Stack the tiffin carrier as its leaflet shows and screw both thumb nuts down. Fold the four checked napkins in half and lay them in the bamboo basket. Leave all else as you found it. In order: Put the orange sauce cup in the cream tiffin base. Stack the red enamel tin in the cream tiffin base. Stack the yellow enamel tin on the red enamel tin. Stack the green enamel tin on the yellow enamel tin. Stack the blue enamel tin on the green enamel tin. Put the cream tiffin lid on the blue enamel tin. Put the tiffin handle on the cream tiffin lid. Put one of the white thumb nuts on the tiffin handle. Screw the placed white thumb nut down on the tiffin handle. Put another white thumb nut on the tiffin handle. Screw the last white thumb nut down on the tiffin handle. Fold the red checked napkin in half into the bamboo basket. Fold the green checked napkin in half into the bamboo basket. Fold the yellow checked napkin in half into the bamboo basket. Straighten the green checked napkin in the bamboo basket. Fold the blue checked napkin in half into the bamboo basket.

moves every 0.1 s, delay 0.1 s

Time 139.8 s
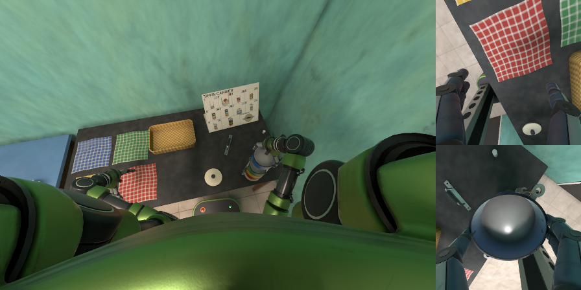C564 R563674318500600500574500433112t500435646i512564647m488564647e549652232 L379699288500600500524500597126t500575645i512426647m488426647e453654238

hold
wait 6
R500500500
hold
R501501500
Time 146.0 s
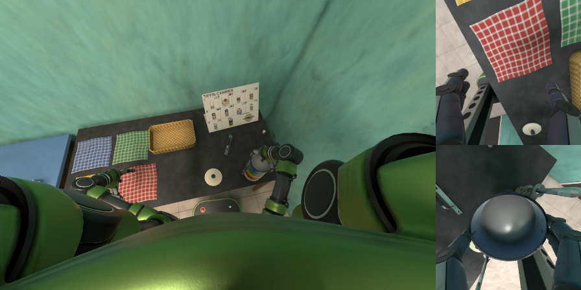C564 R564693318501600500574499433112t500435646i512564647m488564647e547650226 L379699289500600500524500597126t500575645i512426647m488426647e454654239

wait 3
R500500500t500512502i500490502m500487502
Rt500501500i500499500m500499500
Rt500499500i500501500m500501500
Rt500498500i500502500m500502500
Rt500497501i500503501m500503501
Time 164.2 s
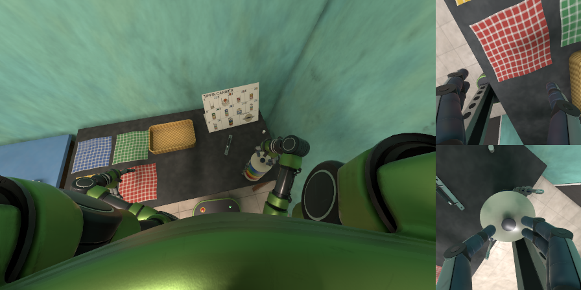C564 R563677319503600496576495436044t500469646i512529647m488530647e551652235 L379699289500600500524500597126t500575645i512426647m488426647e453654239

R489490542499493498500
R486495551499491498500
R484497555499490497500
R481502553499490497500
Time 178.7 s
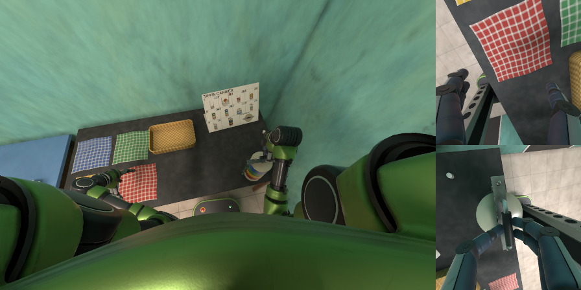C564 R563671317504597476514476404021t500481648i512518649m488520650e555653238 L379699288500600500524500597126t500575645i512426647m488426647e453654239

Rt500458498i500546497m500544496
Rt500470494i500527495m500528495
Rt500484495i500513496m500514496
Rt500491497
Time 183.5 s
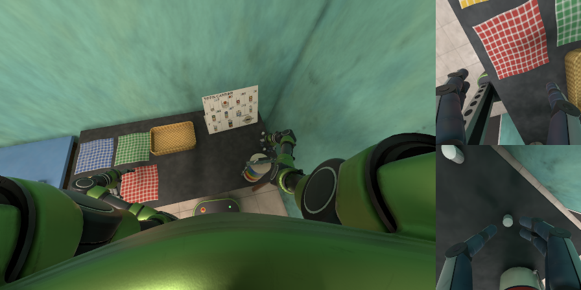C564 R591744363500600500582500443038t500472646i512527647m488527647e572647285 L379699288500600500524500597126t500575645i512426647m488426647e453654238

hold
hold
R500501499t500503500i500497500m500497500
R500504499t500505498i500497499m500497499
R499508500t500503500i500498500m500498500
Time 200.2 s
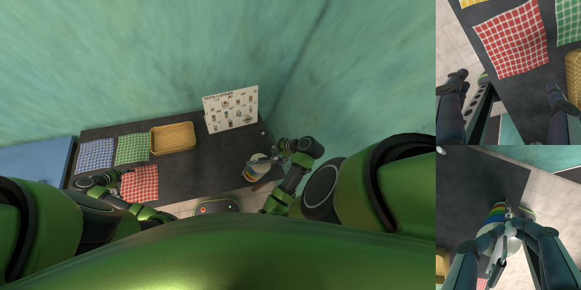C564 R581684321499600495551496414010t500487645i512512646m488515646e547653239 L379699288500600500524500597126t500575645i512426647m488426647e453654238

R500499499500520499500
R500499499500520499500
R500500499500521499500
R500499499500518499500
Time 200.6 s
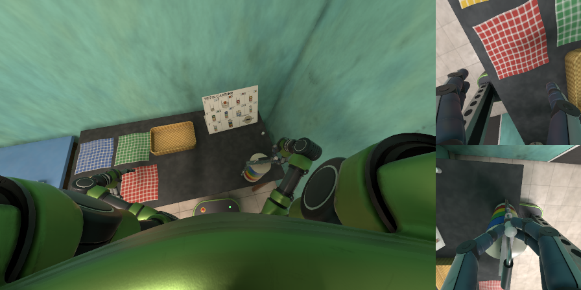C564 R581684321499600494530495405009t500487645i512512647m488515646e546652235 L379699288500600500524500597126t500575645i512426647m488426647e453654238

hold
hold
hold
hold
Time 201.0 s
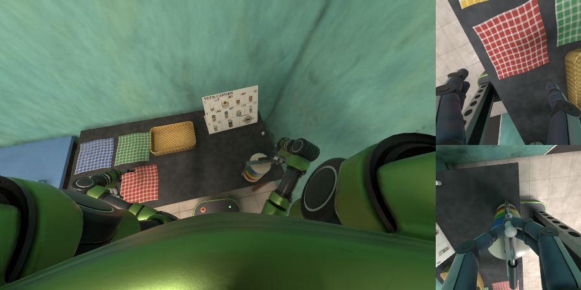C564 R581684321499600494520495402009t500487645i512512647m488515646e546652234 L379699288500600500524500597126t500575645i512426647m488426647e453654238

hold
Rt500504499i500496499m500496499
Rt500501500i500499500m500499500
Rt500499500i500501500m500501500
R500500499t500498500i500503500m500503500
hold
hold
Rm500499500
Rm500498500
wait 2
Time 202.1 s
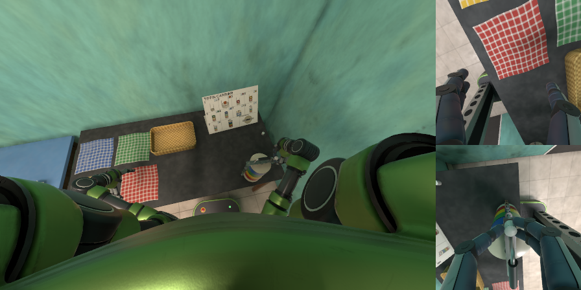C564 R581684321499600495520495402014t500485645i512516647m488517647e546652234 L379699288500600500524500597126t500575645i512426647m488426647e453654238

R500500499500496500500
R500500499500487501500
R501499499500478501500
R501499499500472502500
R500499499500470502500
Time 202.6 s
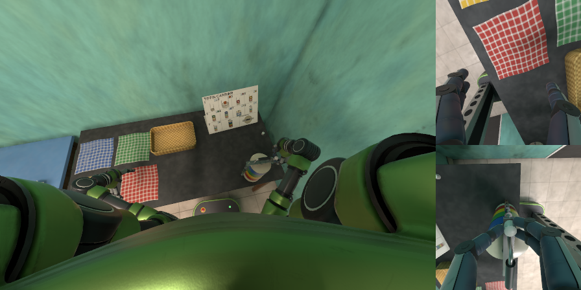C564 R582684321499600494535495406015t500485645i512516647m488516647e547653237 L379699288500600500524500597126t500575645i512426647m488426647e453654239

R500500499500469502500
R500500499501474502500
R501499499501483501500t500500499
R501499499
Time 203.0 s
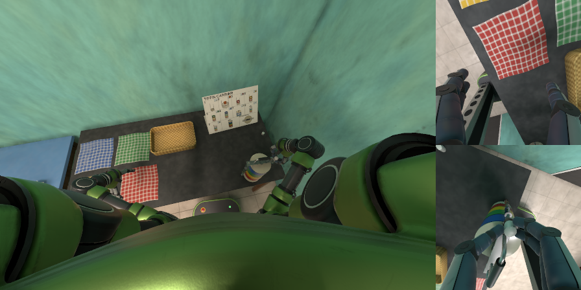C564 R581684320499600494563496422015t500485645i512516647m488516647e549653241 L379699288500600500524500597126t500575645i512426647m488426647e453654238

hold
Rm500500499
hold
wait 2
Rt500502501i500494500m500496501
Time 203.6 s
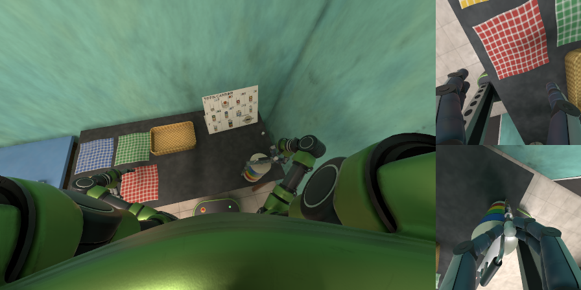C564 R581684321500600495566496425015t500484644i512516647m488517646e549653241 L379699288500600500524500597126t500575645i512426647m488426647e453654238

hold
Rt500498501i500494500m500501501
R500500499t500501500i500498499m500498499
Rt500505498i500495497m500495498
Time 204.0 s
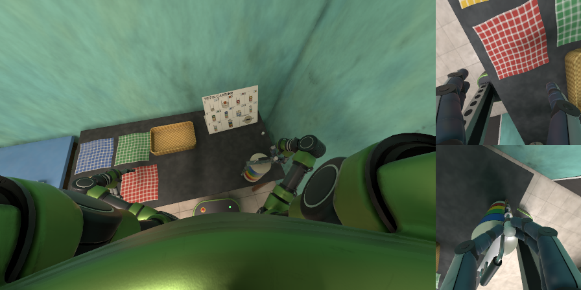C564 R582684321500600495566496425014t500484646i512512648m488516647e549653241 L379699288500600500524500597126t500575645i512426647m488426647e453654239

Rt500507497i500494497m500494498
Rt500505498i500495498m500495498
Rt500505498i500495498m500495498
Rt500505498
hold
Rt500506498
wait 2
R500499499500504500500
R500499499500513500500
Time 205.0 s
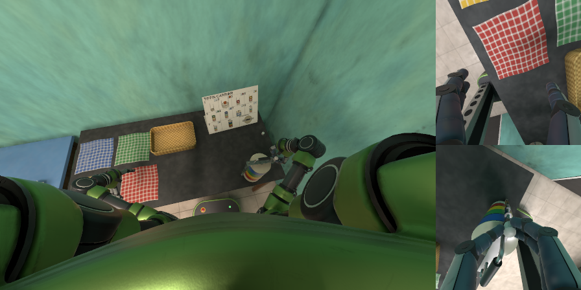C564 R581684321499600495566496425010t500486645i512511647m488515646e549653241 L379699288500600500524500597126t500575645i512426647m488426647e453654238

R500499499500522499500
R500499499500528499500
R500499499500530498500t500506498i500494498m500493498
R500499498500530498500t500507497i500493497
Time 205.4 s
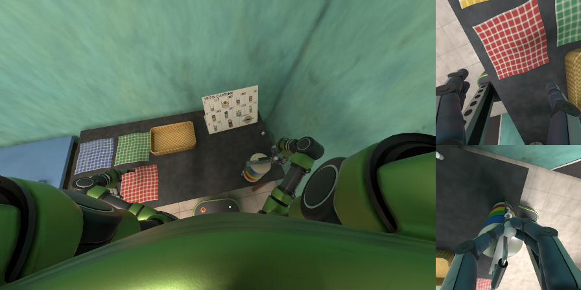C564 R581684321499600494543495410010t500486645i512511647m488515646e547653237 L379699288500600500524500597126t500575645i512426647m488426647e453654238

R500499499500526498500t500508497m500492497
R500499499500517499500i500493497
hold
hold
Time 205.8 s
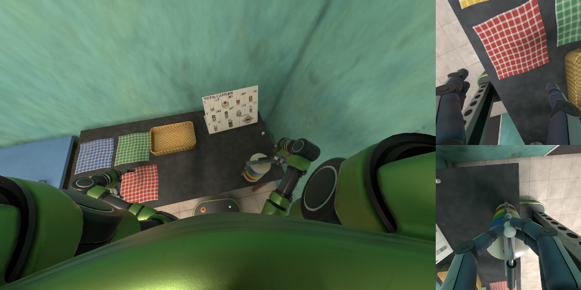C564 R582684321499600494521494402010t500486645i512511646m488514646e546652234 L379699288500600500524500597126t500575645i512426647m488426647e453654238

R500500499
hold
Rt500506498i500494498m500494498
Rt500502499i500498499m500498499
Rt500499500i500501500m500501500
Rt500498500i500502500m500502500
hold
Rm500501500
hold
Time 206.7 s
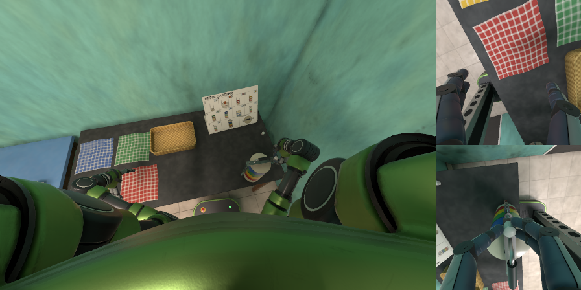C564 R582684320499600494520495402015t500483645i512513647m488516646e546652234 L379699288500600500524500597126t500575645i512426647m488426647e453654238

Rm500499500
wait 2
R500499499500496500500i500500499
R500499499500487501500
R500499500500478501500
R500500500500472502500
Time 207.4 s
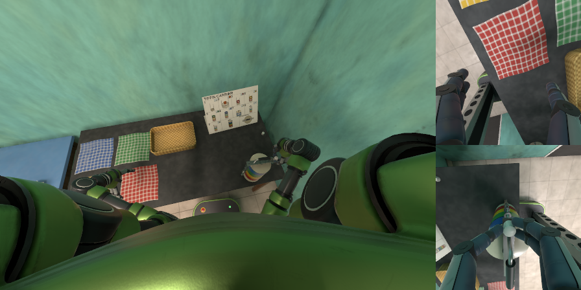C564 R582684320499600494531495405015t500483645i512514646m488516646e546652236 L379699288500600500524500597126t500575645i512426647m488426647e453654239

R500500500500470502500
R500500499501469502500
R500499499501474502500i500498500
R500499499500483501500
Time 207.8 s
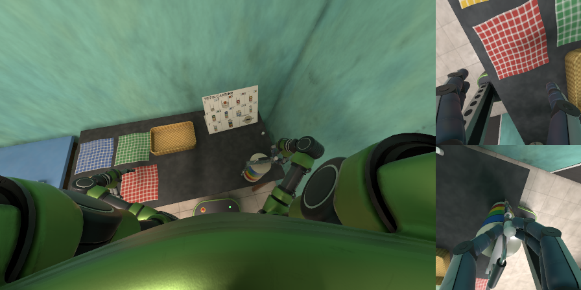C564 R581684320499600494561496421015t500483645i512514646m488516646e548653240 L379699288500600500524500597126t500575645i512426647m488426647e453654238

R501499500500492501500
Rt500501500i500499500
R500500499
hold
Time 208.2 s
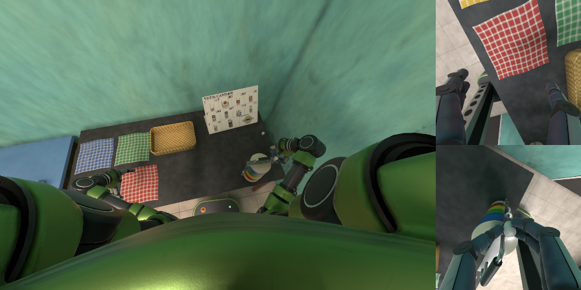C564 R581684321499600494566496425013t500484645i512513646m488515647e549653242 L379699288500600500524500597126t500575645i512426647m488426647e453654238

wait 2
Rt500503500i500496500m500495500
hold
Rt500499500i500501500m500499500
Rt500502499i500498499m500498499
Rt500506498i500496498m500495498
Rt500509497i500493498m500493497
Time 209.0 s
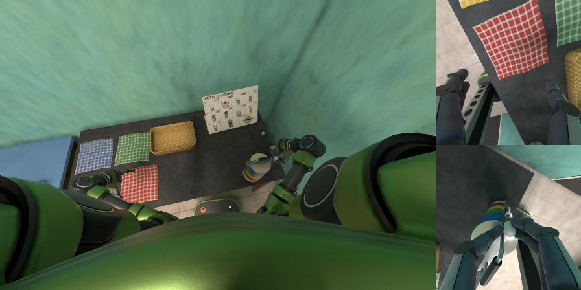C564 R581684321499600494566496425011t500485645i512512646m488514647e549653242 L379699288500600500524500597126t500575645i512426647m488426647e453654238

hold
Rt500508497i500493498m500493498
hold
Rm500493497
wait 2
R500499499500504500500
R500499499500513499500
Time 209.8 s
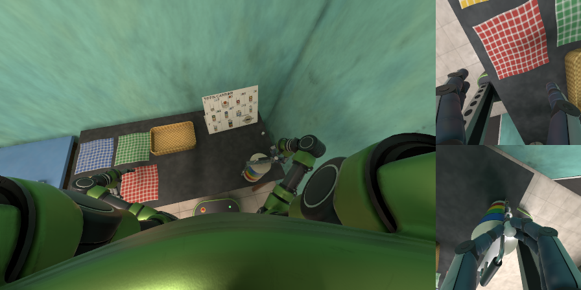C564 R581684321499600494566496425009t500486645i512511646m488513646e549653241 L379699288500600500524500597126t500575645i512426647m488426647e453654238

R500499499500522499500
R500499499500528498500
R500499499500530498500
R500499499500530498500
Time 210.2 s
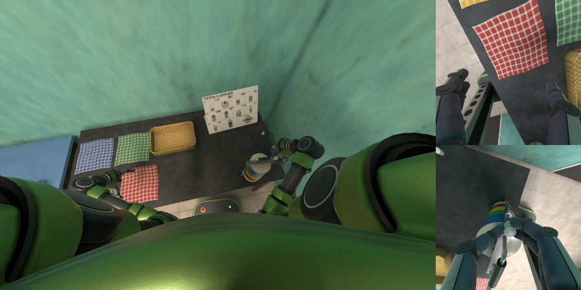C564 R581684321499600494547495412009t500486645i512511646m488513646e547653237 L379699288500600500524500597126t500575645i512426647m488426647e453654238

R500499499500526499500
R500499499500517499500
hold
hold
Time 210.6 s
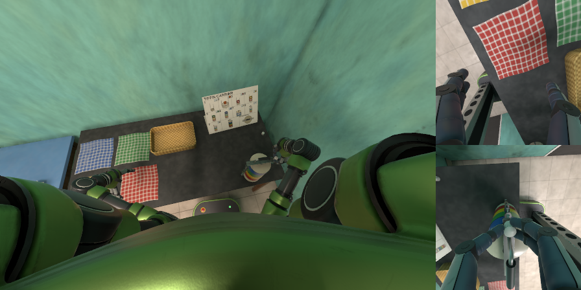C564 R581684321499600494522494403009t500486645i512511646m488513646e546652234 L379699288500600500524500597126t500575645i512426647m488426647e453654238

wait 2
Rt500507498i500495498m500495499
Rt500502499i500498499m500498499
Rt500499500i500501500m500501500
Rt500498500i500502500m500502500
R500500499t500498500i500502500
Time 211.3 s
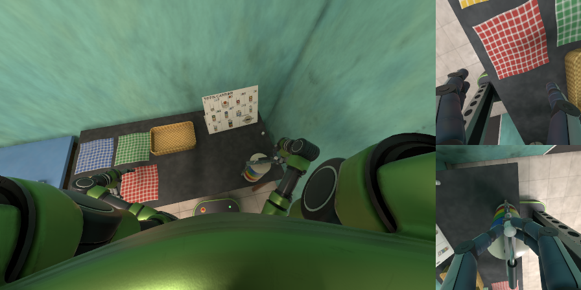C564 R581684321499600494521494402013t500484645i512513647m488515647e546652234 L379699288500600500524500597126t500575645i512426647m488426647e453654238

hold
hold
Rt500501500
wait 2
R500500499500496500500
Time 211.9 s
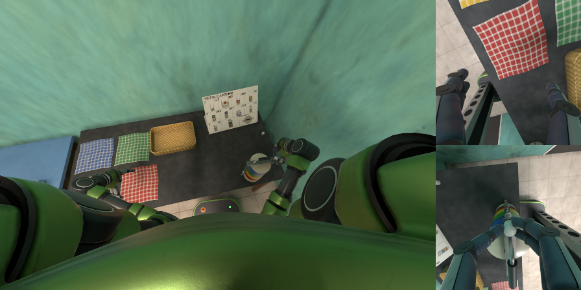C564 R581684321499600494521494402014t500484645i512514647m488516647e546652234 L379699288500600500524500597126t500575645i512426647m488426647e453654238

R500499499500487501500
R500499499500478501500
R500499499500472502500
R500500499500470502500
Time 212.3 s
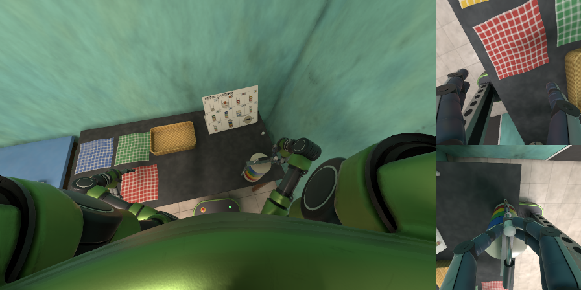C564 R581684320499600494539494408014t500484645i512514647m488516647e547653237 L379699288500600500524500597126t500575645i512426647m488426647e453654239

R501500500500469502500
R501500500501474502500
R501499500501483501500
R500499499500492501500
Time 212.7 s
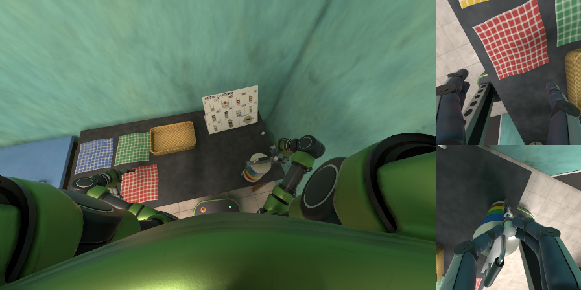C564 R581684321500600494565496424014t500484645i512514647m488516647e549653241 L379699288500600500524500597126t500575645i512426647m488426647e453654238

hold
R500500499
Rm500500499
hold
Rm500499499
hold
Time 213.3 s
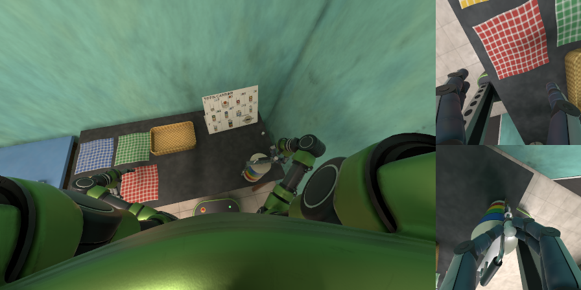C564 R581684321499600494567496425014t500484645i512514647m488516646e549654242 L379699288500600500524500597126t500575645i512426647m488426647e453654238

hold
Rt500504501i500495500m500502501
hold
Rt500499500i500499499m500501500
Rt500502498i500497498m500497499
Rt500506496i500494497m500494498
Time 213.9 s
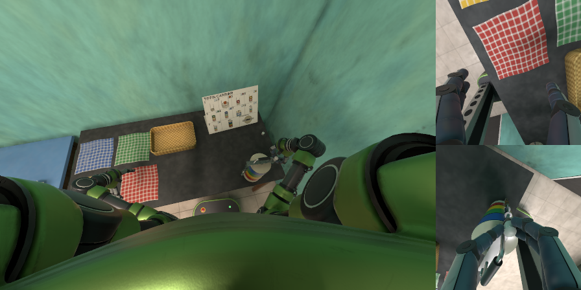C564 R581684321499600494566496425013t500485645i512513647m488517646e549654242 L379699288500600500524500597126t500575645i512426647m488426647e453654238

Rt500508497
hold
Rt500505498i500495498m500497499
hold
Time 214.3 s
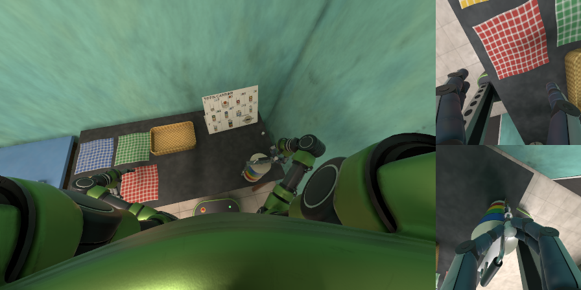C564 R581684321499600494566496425010t500487645i512512646m488515646e549653242 L379699288500600500524500597126t500575645i512426647m488426647e453654238

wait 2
R501499499500504500500
R501499499500513499500
R501499499500522499500
R500499499500528498500
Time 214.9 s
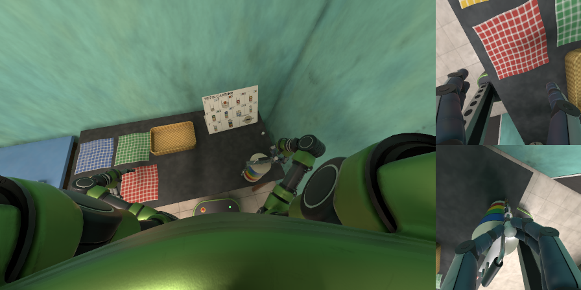C564 R581684321499600493560495420011t500486645i512512646m488515646e548653240 L379699288500600500524500597126t500575645i512426647m488426647e453654238

R500499499500530498500
R500499499501530498500
R500499498501526498500
R500499499501517499500t500506498m500496499
